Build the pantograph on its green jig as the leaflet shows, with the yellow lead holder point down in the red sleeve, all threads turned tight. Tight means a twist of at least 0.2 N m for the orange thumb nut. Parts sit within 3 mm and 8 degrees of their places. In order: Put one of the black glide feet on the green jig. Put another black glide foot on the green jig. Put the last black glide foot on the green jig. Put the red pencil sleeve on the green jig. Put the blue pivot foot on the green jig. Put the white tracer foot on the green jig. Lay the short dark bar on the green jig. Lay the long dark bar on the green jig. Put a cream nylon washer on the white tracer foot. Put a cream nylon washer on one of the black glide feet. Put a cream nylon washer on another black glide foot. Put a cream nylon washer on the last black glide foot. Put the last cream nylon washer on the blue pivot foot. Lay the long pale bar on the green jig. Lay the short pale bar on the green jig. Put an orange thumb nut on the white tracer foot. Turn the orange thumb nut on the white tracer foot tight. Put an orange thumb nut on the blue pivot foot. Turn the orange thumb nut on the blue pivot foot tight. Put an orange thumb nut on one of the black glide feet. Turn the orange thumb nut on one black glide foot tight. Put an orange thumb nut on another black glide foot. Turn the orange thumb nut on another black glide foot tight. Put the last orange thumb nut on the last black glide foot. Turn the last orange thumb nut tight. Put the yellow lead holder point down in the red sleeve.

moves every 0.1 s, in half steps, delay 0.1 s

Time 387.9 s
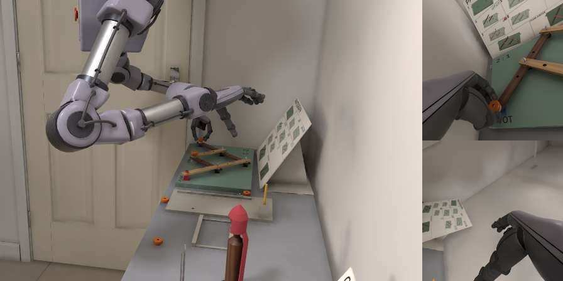C518 R526585570565571527544436563096t515488623i526605624m505606625r484606622l460602603e433571479 L495657739498600499407498464024t515472624i522433625m505433625r488457556l472460551e414578684

L503500497503412499500
L503500499502404501500t500501500r500502504l500501504
L504500500504398502500m500499500r500501505
L504500500504392502500r500501505l500501504
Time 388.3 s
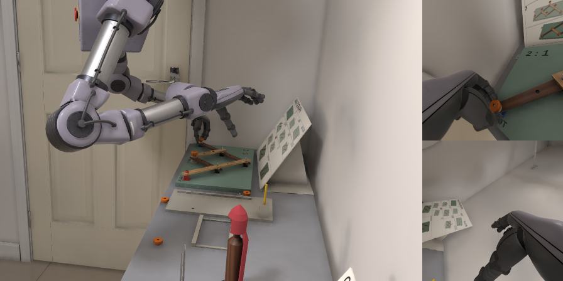C518 R526585570565571527544436563096t515488623i526605624m505606625r484606622l460602603e433571479 L495657739500600498448498415026t515473624i522432625m505433625r488457556l472460552e418584674

L504500500504390502500r500501505l500501504
L504500502502390501500r500501505l500501504
L504500502501390503500t500501501r500501504
L502498501501396503500l500501502
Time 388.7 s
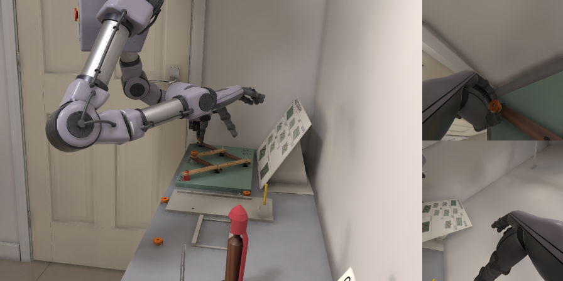C518 R526585570565571527544436563096t515488623i526605624m505606625r484606622l460602603e433571479 L496657739501600499524499403027t515474624i522432625m505432625r489459563l473462557e437586668

L502496501501402503500
L500498500501412503500
L501498498500442504500
L501498498498476504500
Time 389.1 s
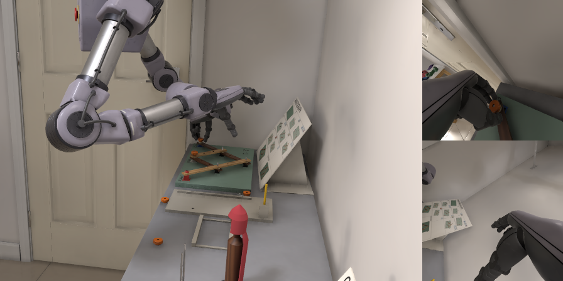C518 R526585570565571527544436563096t515488623i526605624m505606625r484606622l460602603e433571479 L496657739501600500581499441028t514475625i522432625m505432625r489460565l473463559e461576672

hold
hold
L499498502t501497500i500501500m500501500
L501496503503502499500t501495500i500505500m500505500
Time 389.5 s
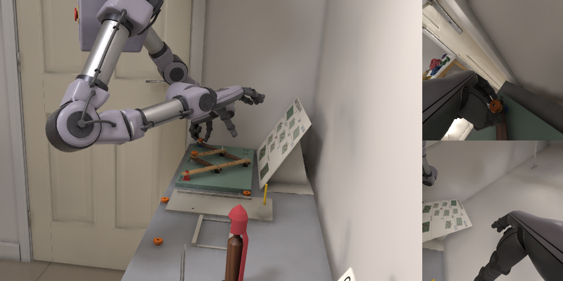C518 R526585570565571527544436563096t515488623i526605624m505606625r484606622l460602603e433571479 L496657739499600499587500450028t514475625i522432625m505432625r489460565l473463559e467572674

Lt501493498i500503499m500503499
L498500499500508500500t502480494i499509498m500509497r500500498l500499498
L500502500500538500500t500497499i500501500m500501500r500500501l500499500
L498502499500572500500t500490498i499506499m500506499r500500499l500500499
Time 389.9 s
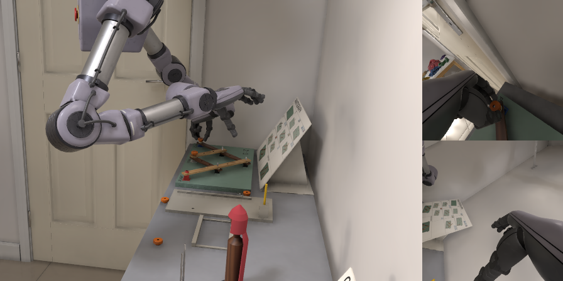C518 R526585570565571527544436563096t515488623i526605624m505606625r484606622l460602603e433571479 L496656739500600500585500448020t515469624i522435625m505435625r489460565l473463559e465574673

L495502496500596500500t501480493i499513496m500512496r500500497l500500498
L497502497500606500500t502474490i499515495m500514494r500500497
L498502499498608499500t502478492i499512496m500511495r500500497l500500498
L498500499498608499500t501481494i499510497m500509496r500500497l500500498
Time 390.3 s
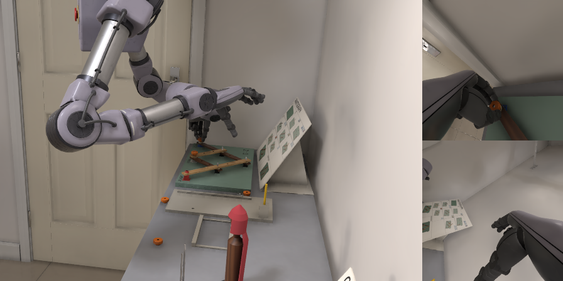C518 R526585570565571527544436563096t515488623i526605624m505606625r484606622l460602603e434571479 L496656739499600500538501408018t515469624i522436625m505436625r489460563l473462557e443585668

L496500498501608498500t501483495i499509498m500508497l500500498
L498502499501610498500t501485495i499507498m500507497r500499497l500500498
L497502501499608497500t500487496i500506498m500506498r500499497l500499498
L497500501498598499500t500490497i500505498m500505498l500499498
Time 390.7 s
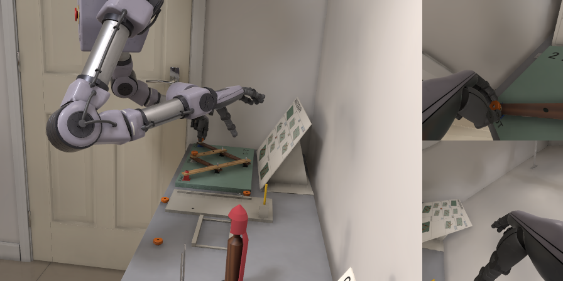C518 R526585570565571527544436563096t515488623i526605624m505606625r484606622l460602603e434571479 L496657739499600501462500408018t515469624i522436625m505436625r488459559l473462555e422585671

L497500501498590499500t500491498i500505499r500499498l500499498
L497500501498586499500t500489497l500499498
L497502503498584499500t500487496i499507498m500507498r500499499
L497502503498582499500m500506498l500499499
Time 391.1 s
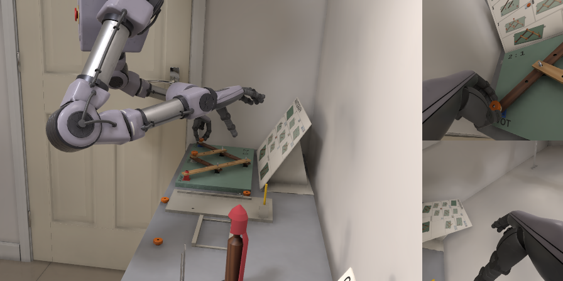C518 R526585570565571527544436563096t515488623i526605624m505606625r484606622l460602603e434571479 L495657739499600501412499452019t515470624i522436625m505436625r488458557l472461552e414580681

L498500504498584499500
L498500504498578499500
L499500502496550498500t500486496m500507498
L500500500t500485496
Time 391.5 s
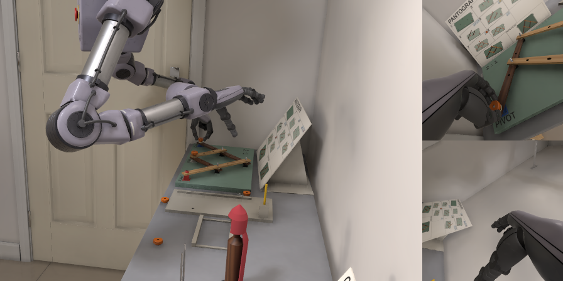C518 R526585570565571527544436563096t515488623i526605624m505606625r484606622l460602603e433571479 L495657739499600502400499508019t515469624i522436625m505436625r488457556l472460551e420573692

Li499507498m500507497
hold
Lt501487496m500507497
Lt501490497i500505499m500505498
